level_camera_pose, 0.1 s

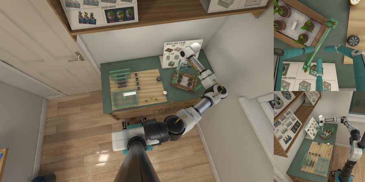R 423 958 601, -1 100 0, -93 -1 36, 27, tips 0 -21 199, 17 9 198, -16 9 199. Base. Camera 1161, -1 93 36, 100 1 0
R606739400499600500407499536027t500500500i500500500m500500500 B500500500

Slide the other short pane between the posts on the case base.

R601732400499600500407499538031t500499502i503501502m497502501
